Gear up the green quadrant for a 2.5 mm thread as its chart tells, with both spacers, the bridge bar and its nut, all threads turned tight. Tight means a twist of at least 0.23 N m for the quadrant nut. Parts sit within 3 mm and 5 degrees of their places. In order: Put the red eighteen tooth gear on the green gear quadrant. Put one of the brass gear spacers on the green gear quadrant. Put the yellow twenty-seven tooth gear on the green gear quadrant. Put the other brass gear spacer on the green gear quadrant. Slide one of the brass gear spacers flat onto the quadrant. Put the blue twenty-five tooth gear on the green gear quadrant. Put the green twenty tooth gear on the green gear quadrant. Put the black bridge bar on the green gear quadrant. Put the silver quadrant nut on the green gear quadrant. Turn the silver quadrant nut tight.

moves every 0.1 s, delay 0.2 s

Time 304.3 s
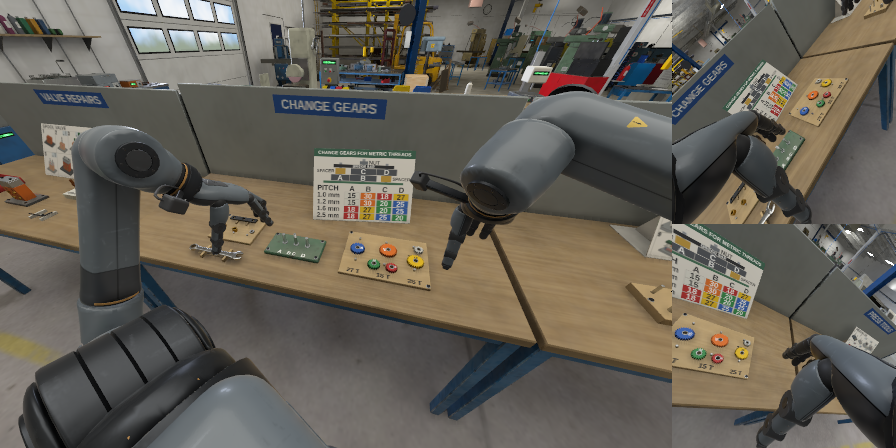C538 R558576330500600499562501579096t517487622i529606624m506607625r482607621e606535247 L452579340499600500438500422096t517513622i529394623m506393625r482393621e408604289 E538539

hold
B500500502
B500500507
B500500516
B500500524
B500500532
L498500500 B500500538
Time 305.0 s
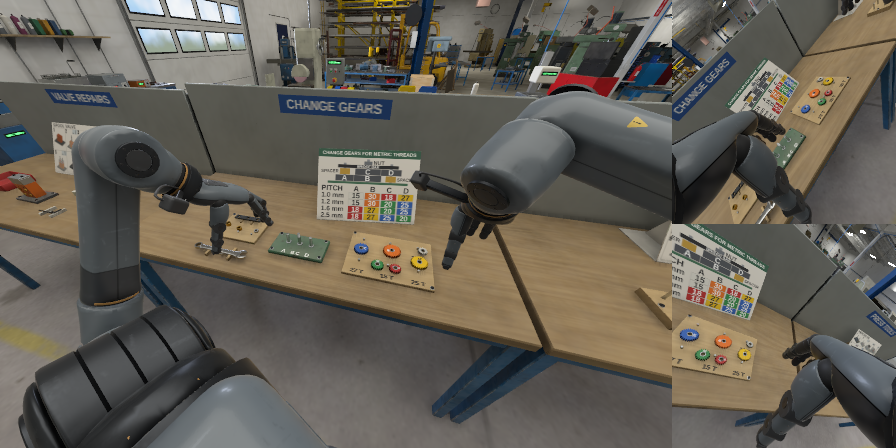C538 R558576330500600500562501579096t517487622i529606624m506607625r482607621e606535246 L452578340499600500438499422096t517513622i529394623m506393625r482393621e408604290 E538539

R499500500 B500500545
R499500500 B500500550
B500500555
B500500561
R499499500 L499500499 B500500566
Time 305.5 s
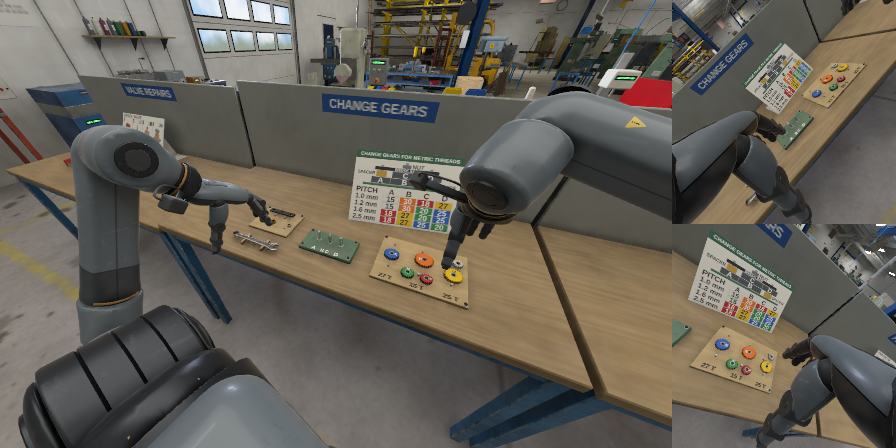C538 R558576330500600499562501579096t517487622i529606624m506607625r482607621e607535244 L451578340499600500438499422096t517513622i529394623m506393625r482393621e409604291 E538539

B500500571
R499500500 B500500575
B500500578
B500500581
B500500582
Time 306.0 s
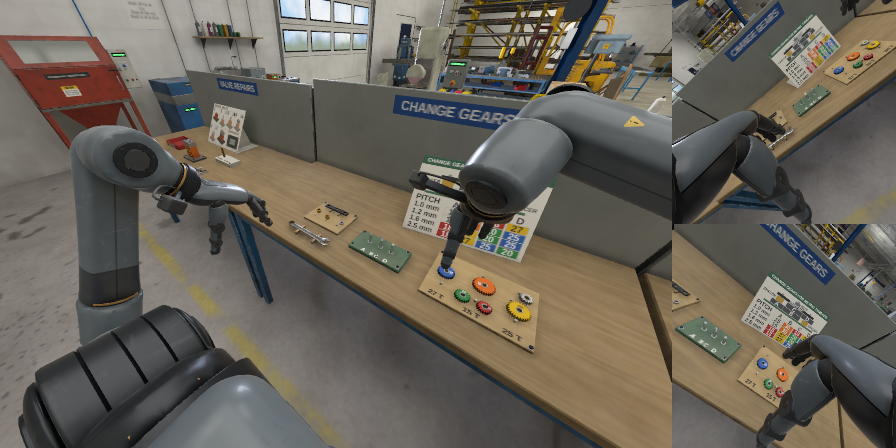C538 R558576330500600499562501579096t517487622i529606624m506607625r482607621e607535244 L451579340499600500438499422096t517513622i529394623m506393625r482393621e410604291 E538539

B500500583
B500500584
B500500585
B500500583
B500500580
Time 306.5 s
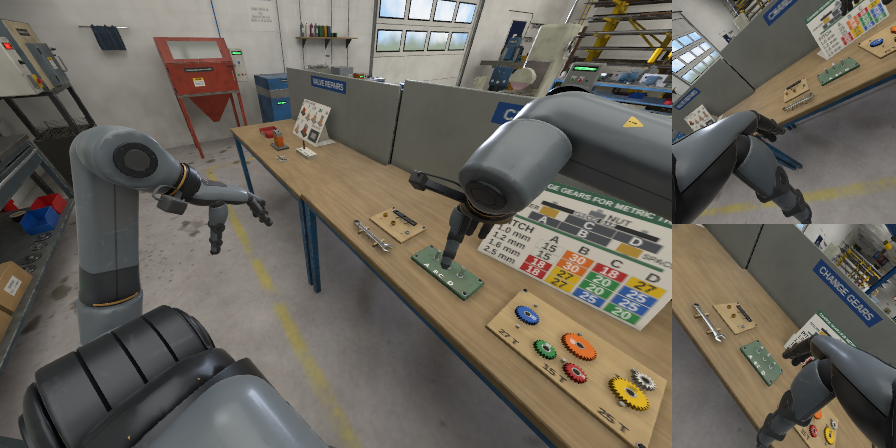C538 R558576330500600499562501579096t517487622i529606624m506607625r482607621e607535243 L451579340499600500438499422096t517513622i529394623m506393625r482393621e410604292 E538539

B500500578
B500500576
B500500572
B500500567
B500500562
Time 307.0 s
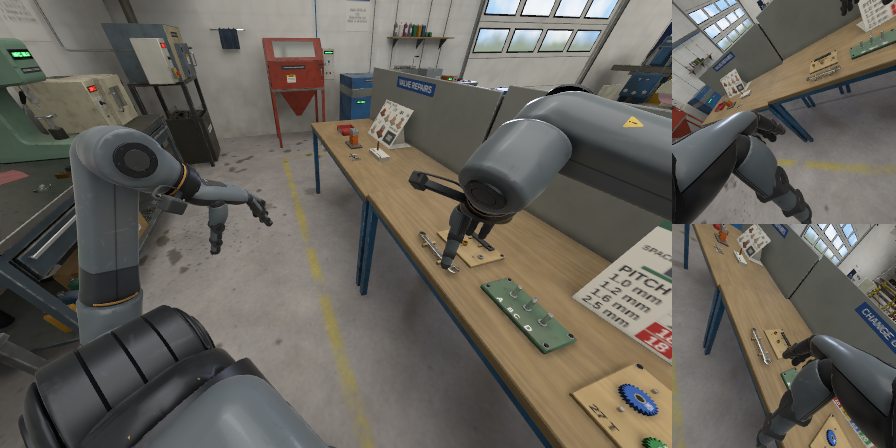C538 R558576330500600499562501579096t517487622i529606624m506607625r482607621e607535244 L451579340499600500438499422096t517513622i529394623m506393625r482393621e410604291 E538539

B500500556
B500500550
B500500544
R501500499 L501500500 B500500539
B500500531
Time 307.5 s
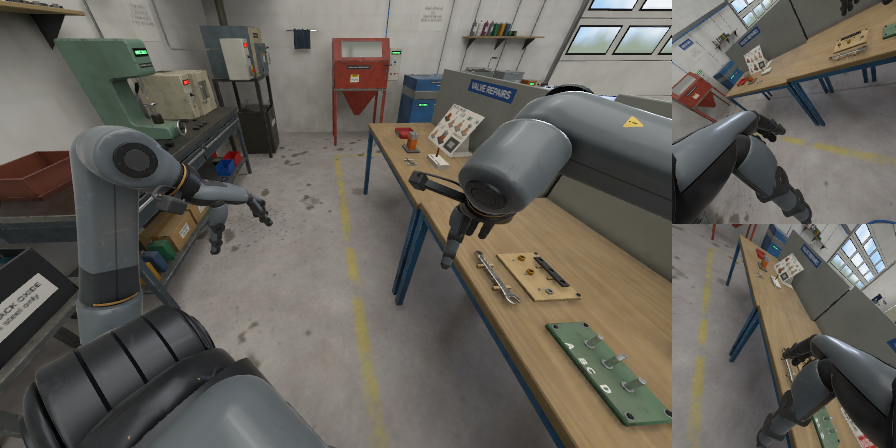C538 R558576330500600499562501579096t517487622i529606624m506607625r482607621e607535245 L451579340499600500438500422096t517513622i529394623m506393625r482393621e409604290 E538539

B500500524
B500500516
R502500499 L502499500 B500500509
B501500501
B504500490
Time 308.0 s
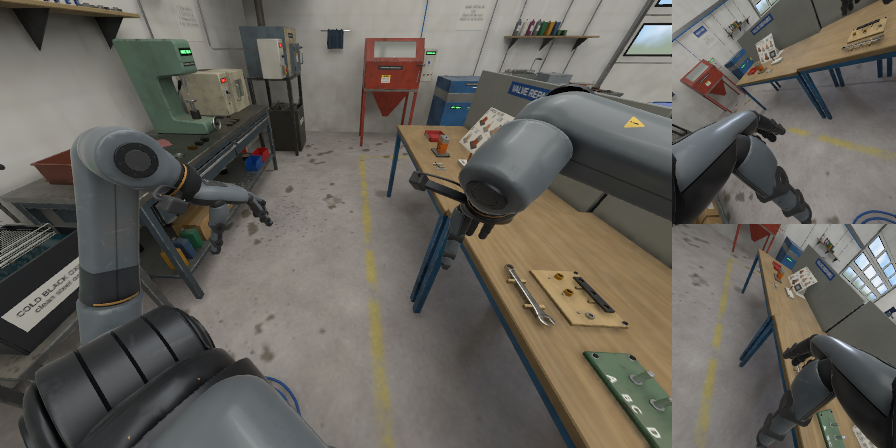C538 R558576330500600499562501579096t517487622i529606624m506607625r482607621e606535247 L451579340499600500438500422096t517513622i529394623m506393625r482393621e409604289 E538539

B508500478
B513500466
R503501501 L503501501 B517499455
B521499446
R503500500 B524499439
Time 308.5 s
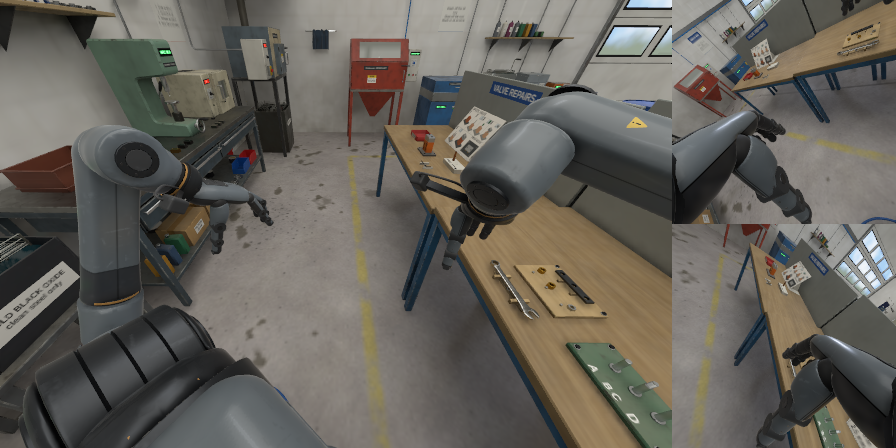C538 R559576330500600500562500579096t517487622i529606624m506607625r482607621e606535248 L452578340500600500438500422096t517513622i529394623m506393625r482393621e407604287 E538539

R502500499 L502499500 B527498434
B529498427
B531498424
L502500500 B531498423
B531498422
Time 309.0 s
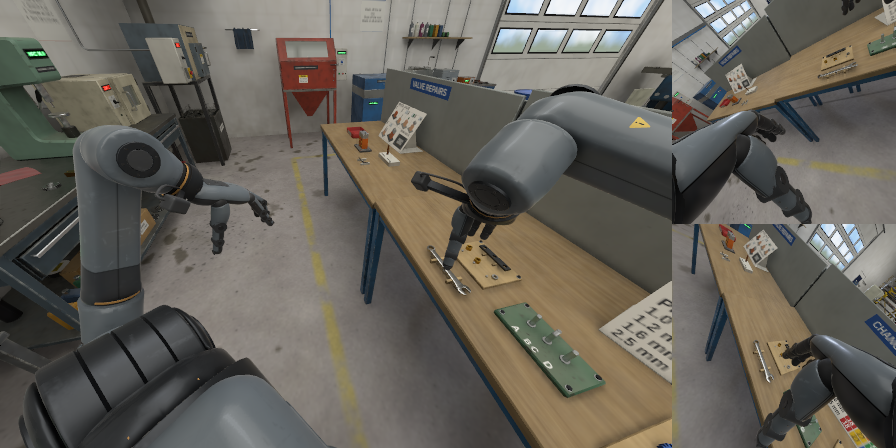C538 R559576329500600499562500579096t517487622i529606624m506607625r482607621e605535248 L452579340499600500438500422096t517513622i529394623m506393625r482393621e406604286 E538539

B531498423
B530498427
B528498432
B525498438
B521498448
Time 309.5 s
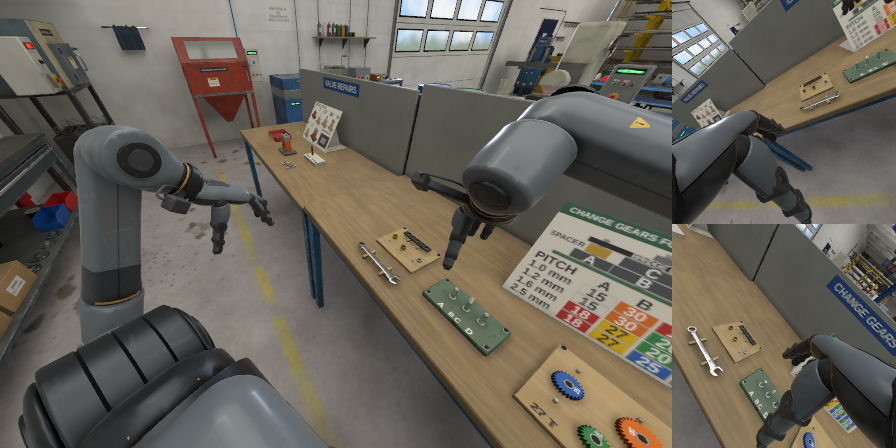C538 R559576329500600499562501579096t517487622i529606624m506607625r482607621e605535248 L452579340499600500438499422096t517513622i529394623m506393625r482393621e405604286 E538539

B517499458
L497499498 B514499468
R497499499 B510499478
L498500499 B505499489
R498499500
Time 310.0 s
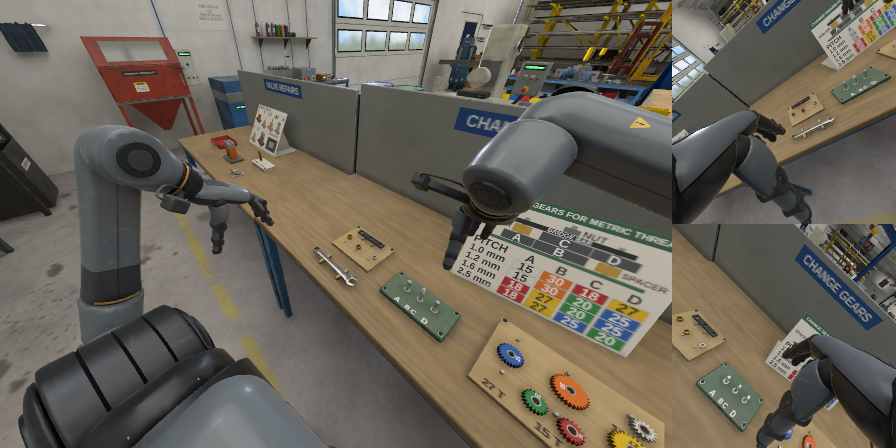C538 R559576329500600499562501579096t517487622i529606624m506607625r482607621e606535247 L452578341499600500438499422096t517513622i529394623m506393625r482393621e407604288 E538539

hold
hold
hold
hold
hold
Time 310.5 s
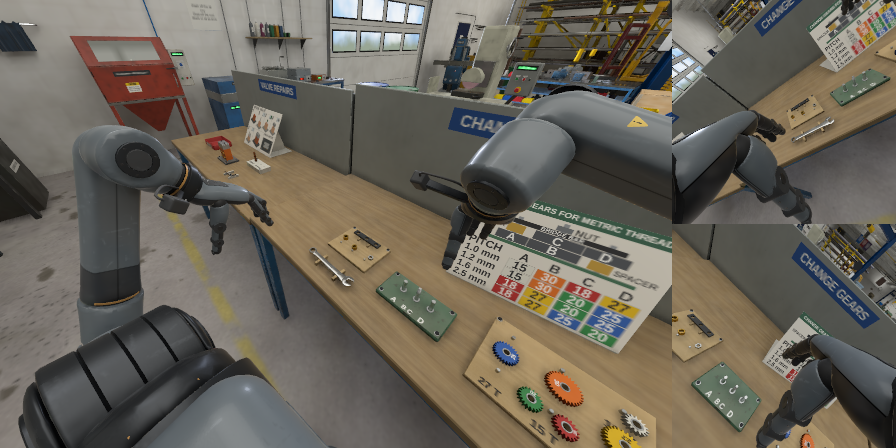C538 R558576330500600500562500579096t517487622i529606623m506607625r482607621e607535247 L452579340499600500438500422096t517513622i529394623m506393625r482393621e409604290 E538539

R500500500
hold
hold
B500500500
E490501
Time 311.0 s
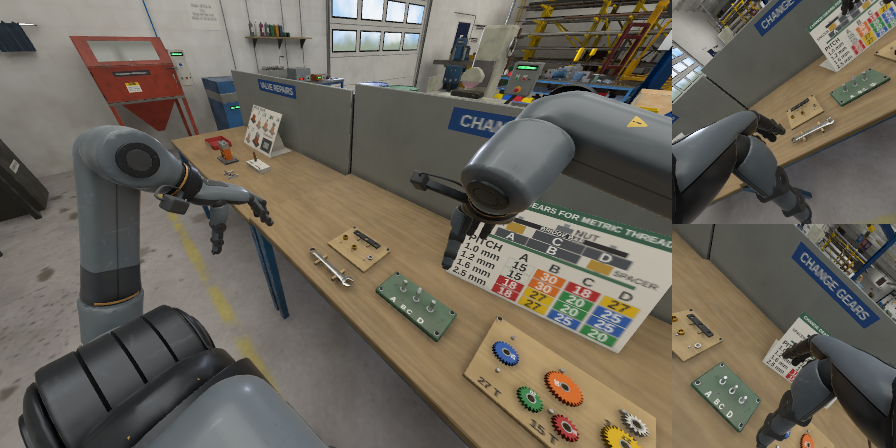C538 R558576330500600500562501579096t517487622i529606623m506607625r482607621e607535247 L452579340499600500438500422096t517513622i529394623m506393625r482393621e408604289 E538539

E464504
E432507
E407509
E400510
E414509
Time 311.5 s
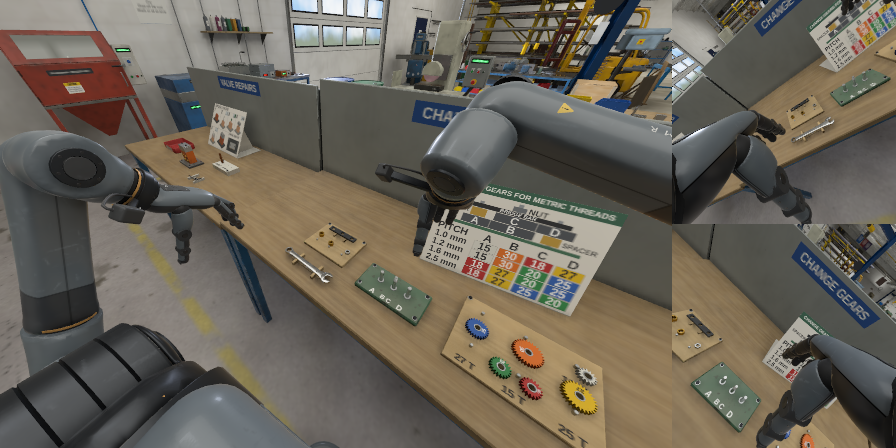C539 R540576339500600499547501588096t517487622i529606624m506607625r482607621e602534265 L433578330499600500453499412096t517513622i529394623m506393625r482393621e399604272 E528540

E445506
hold
hold
hold
hold
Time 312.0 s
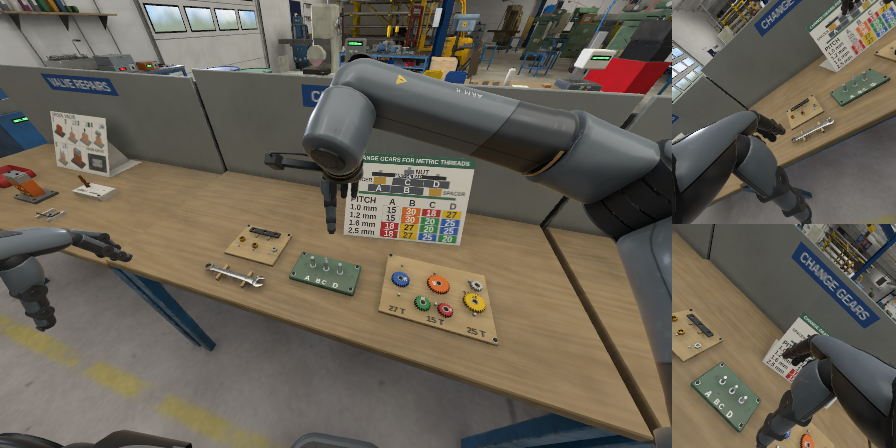C542 R500575346500600499513501599096t517487622i529606624m506607625r482607621e583534299 L403577301499600500486499401096t517513622i529394623m506393625r482393621e391603235 E507542

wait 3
L501499501500501500500
L503499503501503501500
L506497505503506502500e498497499
L509495508504510502500e495495497
L513494511506513502500e494493498
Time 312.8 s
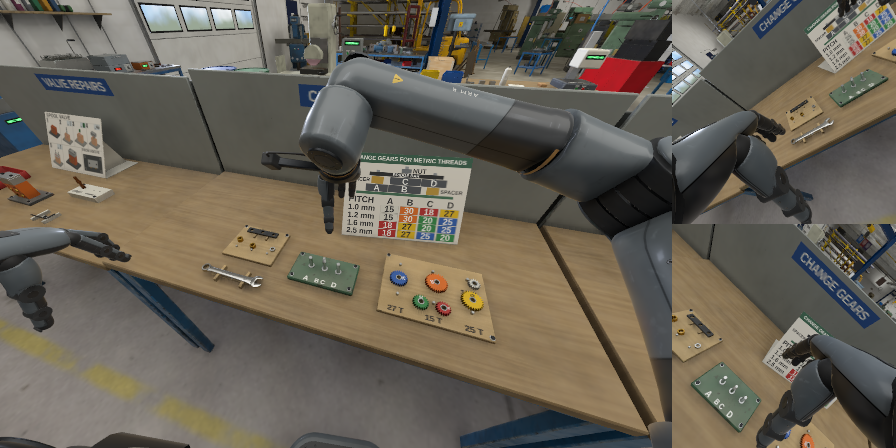C542 R499575346500600499512501599096t517487622i529606624m506607625r482607621e583534300 L403577301498600501484500401096t517513622i529394623m506393625r482393621e391603234 E507542

L517493513507516502500e494492498
L521492514508519502500e493491499
L525491516510521502500e492489499
L529490516511523501500e491488498
L533489516512524499500e491486498
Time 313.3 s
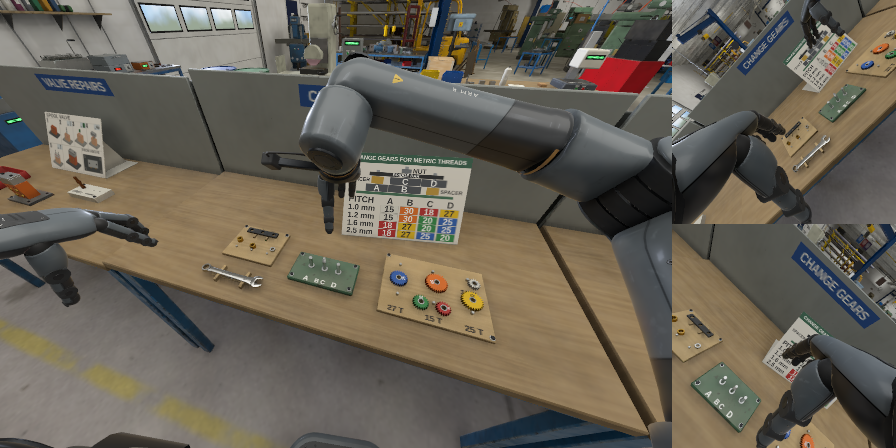C542 R499575346500600499512501599096t517487622i529606623m506607625r482607621e583534300 L412573308496599514455511411096t517513622i529394623m506393625r482393621e388599234 E507542

L536487516513525497500e491485499
L539486516514525495500e490482499
L540486516515523493500e491482499
L540485516515520490500e491482500
L538484518514517487500e491480501
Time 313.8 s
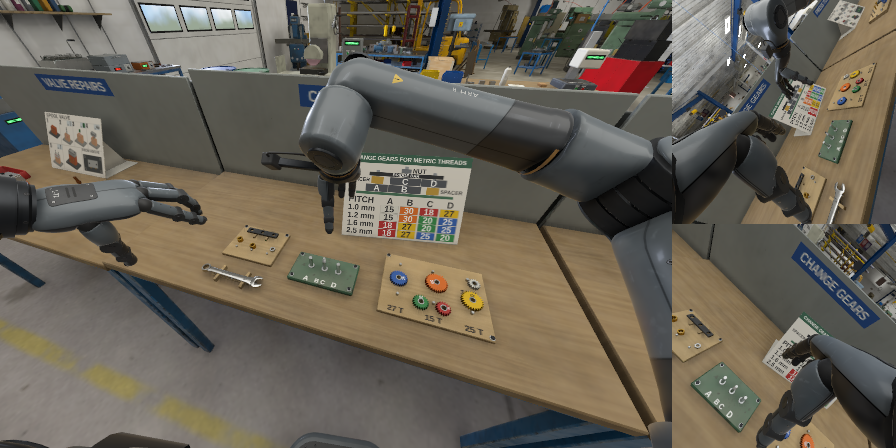C542 R499575346500600499512501599096t517487622i529606624m506607625r482607621e583534300 L432566318512593536422531446096t517513622i529394623m506393625r482393621e382589234 E507542

L533485521514513486500e491478501
L528487525513508485500e492478503
L520492530510501485500e493478504
L511499537508495485500e493475503
L501509544506489488500e494475505
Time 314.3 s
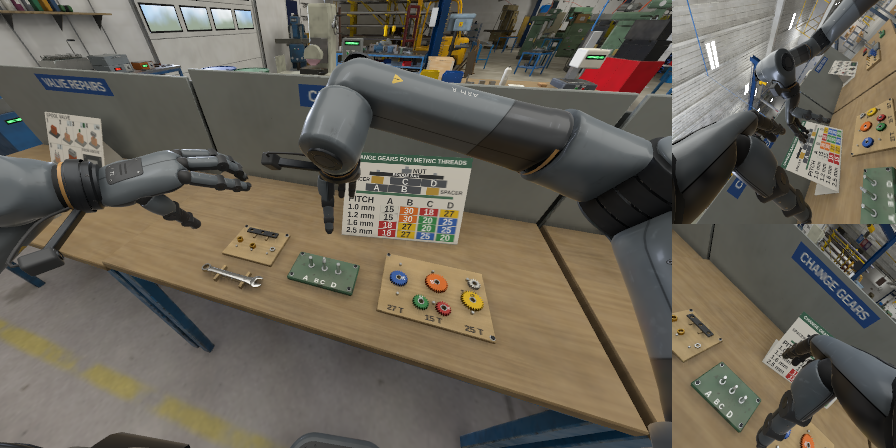C542 R499575346500600499512501599096t517487622i529606624m506607625r482607621e583534300 L451557330543575550423559476096t517513622i529394623m506393625r482393621e376577235 E507542

L489520547502482491500e496477506
L477505538504479485500e501501498
L467480524508478476500e507533487
L459472513508478471500e515552484
L457483509504479472500e521557486
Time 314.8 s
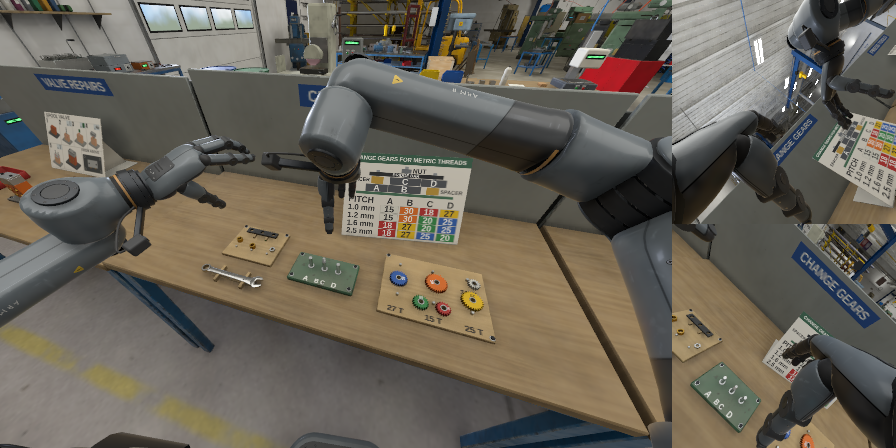C542 R499575346500600499512501599096t517487622i529606623m506607625r482607621e583534299 L447559352545558568450579465096t517513622i529394623m506393625r482393621e374567237 E507542

L462500508498482474500e526556491
L473515507493486476500e530554494
L491533510485491482500e526542501
L510553515475495492500e511519511
L524569515467500501500e497499518
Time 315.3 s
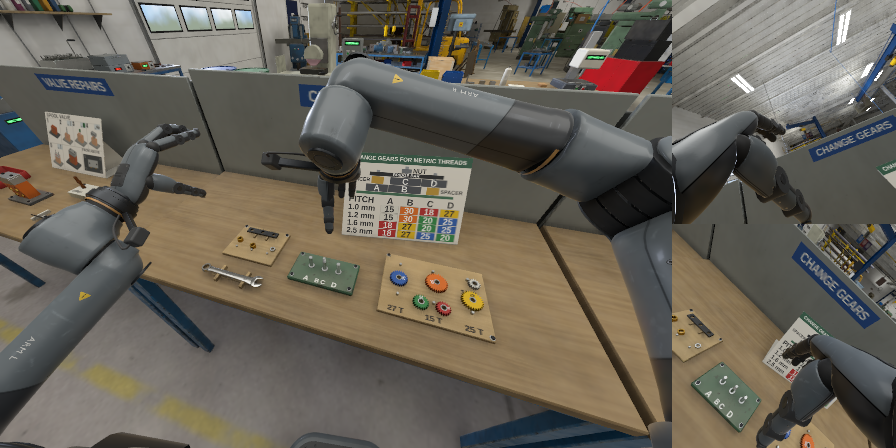C542 R499575346500600499512501599096t517487622i529606624m506607625r482607621e583534300 L428556358543539581505589454096t517513622i529394623m506393625r482393621e385594231 E507542

L526574507464502507500e490489520
L514565497466502511500e488485517
L487535489473498513500e487481508
L467504483481496513500e487478499
L464490478484497513500e489480498
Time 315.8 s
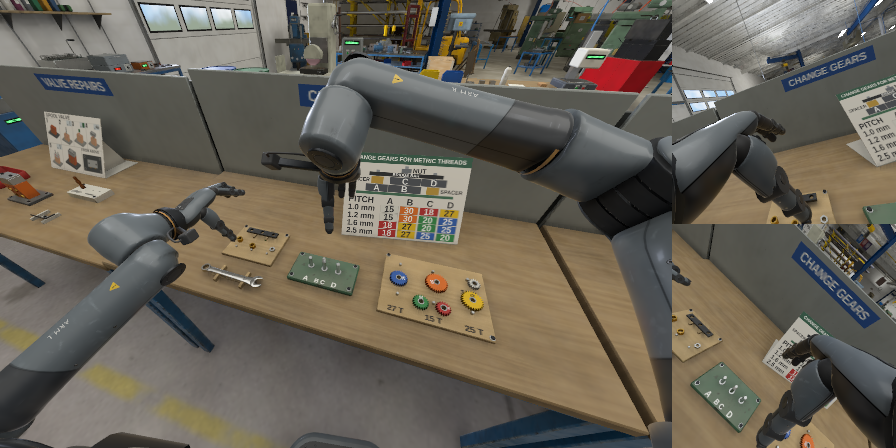C542 R499575346500600499512501599096t517487622i529606623m506607625r482607621e583534299 L436592360537582545500548412096t517513622i529394623m506393625r482393621e385595239 E507542

L470488476485499512500e490481498
L476487476486500511500e491481498
L481487477488501510500e493483498
L485488476489502509500
L489488477490503508500
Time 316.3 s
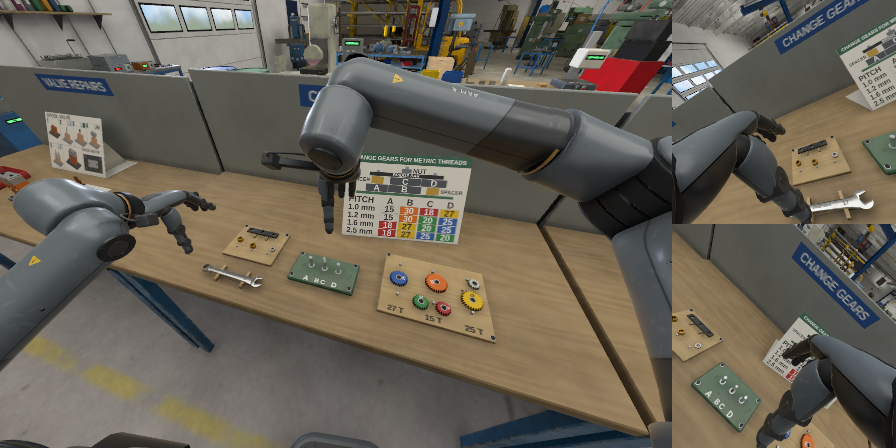C542 R499575346500600499512501599096t517487622i529606623m506607625r482607621e583534300 L419589347515597520496521402096t517513622i529394623m506393625r482393621e379585238 E507542

L491489480491503507500
L493491483492503506500
L495493486494503505500
L497494490496502504500
L499496493497501502500
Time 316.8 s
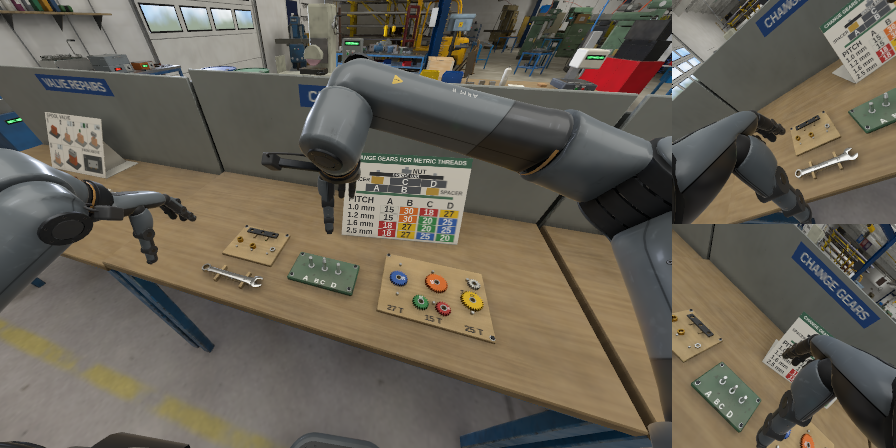C542 R499575346500600499512501599096t517487622i529606623m506607625r482607621e583534300 L413584336502600503489503401096t517513622i529394623m506393625r482393621e377579237 E507542

hold
hold
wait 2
Lr501508501
Lr503537497
Lr505562472
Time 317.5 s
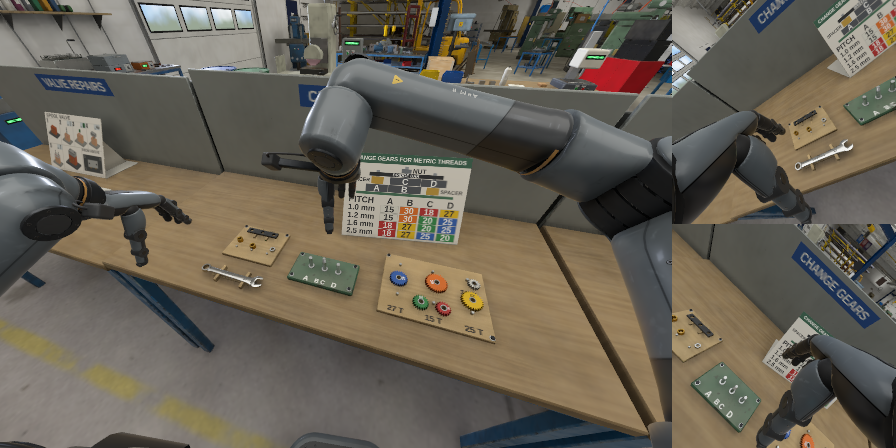C542 R499575346500600499512501599096t517487622i529606623m506607625r482607621e583534300 L412583333500600500487500401096t517513622i529394623m506393625r482393621e376577237 E507542

Lr504554451
Lr502528455
hold
Lr500502492
Lr500500495
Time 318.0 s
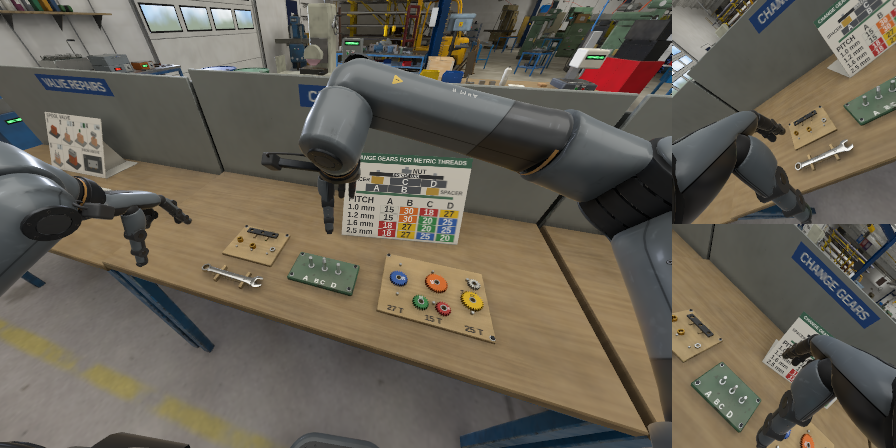C542 R499575346500600499512501599096t517487622i529606623m506607625r482607621e583534300 L412583333500600500487500401096t517513622i529394623m506393625r487460574e376577237 E507542

Lr500499496
Rr501492501
Rr503463497
Rr505438472
Rr504446451
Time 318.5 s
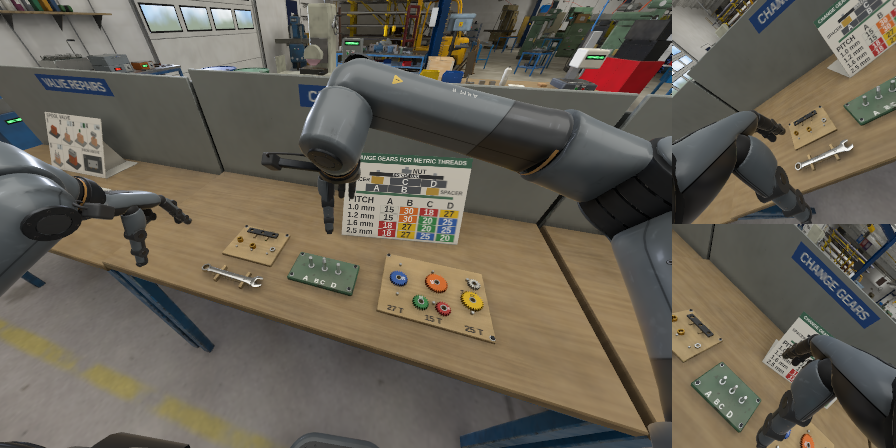C542 R499575346500600499512501599096t517487622i529606623m506607625r483601622e583534300 L412583333500600500487500401096t517513622i529394623m506393625r487460567e376577237 E507542

Rr502473455
Rr500494476
Rr500498492
Rr500500494
R504502499t500505502i499495501m500494500 L500501502500502500500t500495501i499505501m500506500
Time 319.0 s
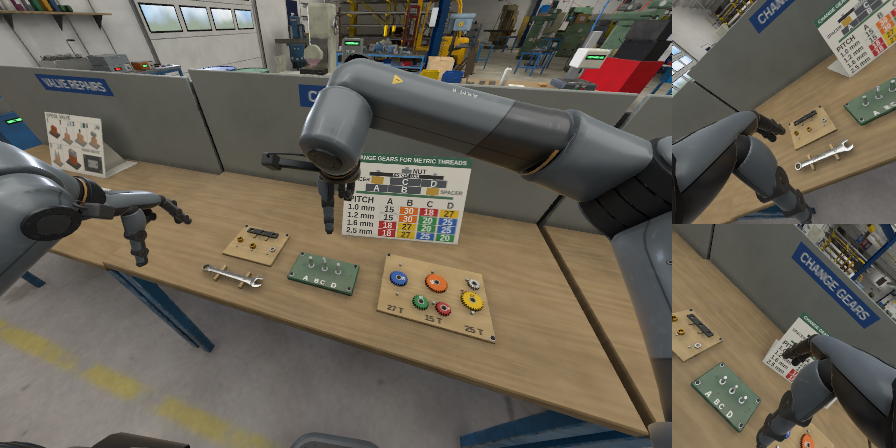C542 R499575346500600499512501599096t517487622i529606624m506607625r487540572e583534300 L412583333500600500487500401096t517513622i529394623m506393625r487460567e376577237 E507542

R511507497t500511502i499489501m500489500 L501505507500505500500t500489502i499511501m500511500
R521513494t500511502i499489501m500488500 L503509513500508500500t500487502i499511501m500512500
R530518492500501500500t500510500i499488500m500488500 L504513519500512500500t500488501i499512500m500512500
R537522491t500510500i499489500m500488500 L506517523500515500500t500493500i499512500m500512500e497491514
R542524489500501500500t500510500i499489500m500488500 L506519526500517500500i499511500m500512500e497489518
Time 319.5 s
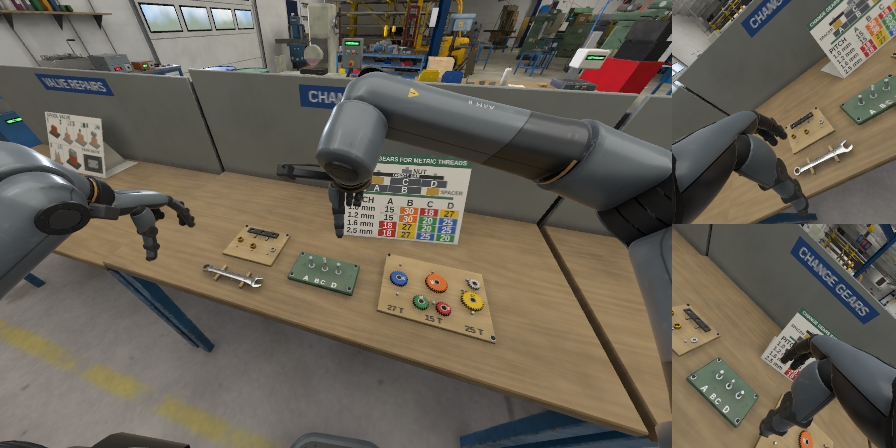C542 R505579344500600500512500599081t517498624i528594625m506595625r487540567e588535298 L413586337500600499478499403081t517503624i528405625m506405625r487460567e376577239 E507542

R544526488t500511500i500496500m500495500 L505520527500518500500t500497498i499511500m500512500e498490521
R544527488500501500500t500504500i500496500m500495500 L505519528501518500500t500491500i499511500m500512500
R544527487t500502500i500497500 L505520528501518500500t500489500i500505500m500505500
R544527487499501500500t500499500i500499500m500499500 L505520528501518499500t500489500i500505500m500505500
R544527488t500508499i500496499m500496499r500500499 L506520528501519499500t500490500
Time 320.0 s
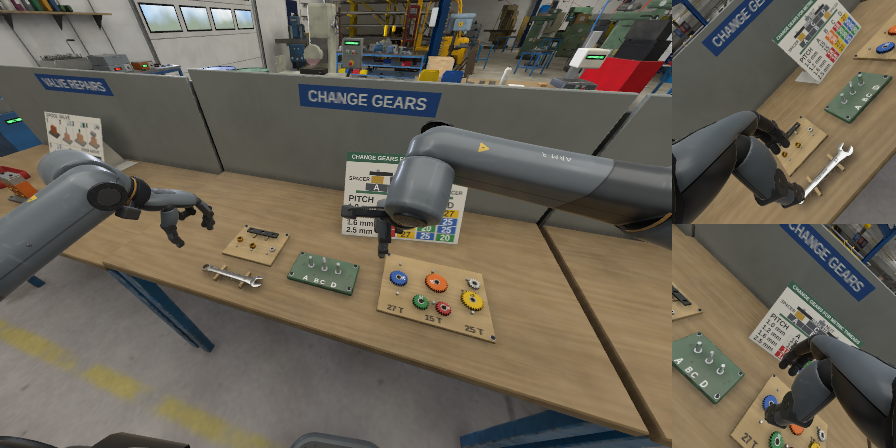C542 R528593338500600500514500599056t517510624i527583625m506583625r487540567e608540284 L416596352499600499447499415052t517492624i526424625m506423625r487460567e375571250 E507542

R544527488500501499500t500501500i500499500m500499500r500500501 L505520528500519500500t500495499i500506499m500505499r500500499
R545527488500502499500t500505500i500497500m500497500r500501500 L505521529500518500500t499500500i500501500m500501500
R544526489t500499500i500501500m500501500r500500501 L506520528501518499500t500499500i500501500m500501500
R544527488i500501500m500501500 L506520528501518499500t501488498i500504499m500505499r500500498
R544527487500501500500 L506520528500518500500t500498500i500499500m500499500r500500501
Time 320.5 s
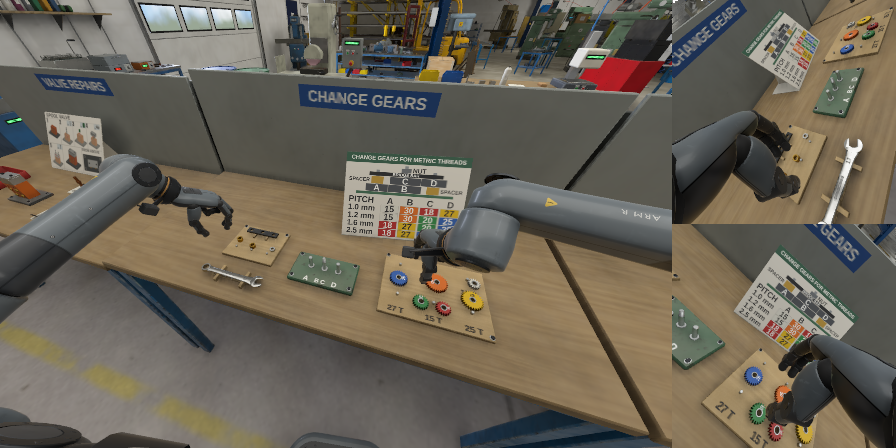C542 R553608331500600500516500599049t517514624i526579625m506579624r487541567e622542262 L420608367499600499421499439038t517482623i526428625m506428624r487460566e379572268 E507542

R541528488 L505521527500518500500r500500501
R535531491500501500500t500499500 L505523525501518500500
R525531493 L505525521501518500500
R515529496500501500500 L503526517500517500500
R508524498 L501525511500514500500
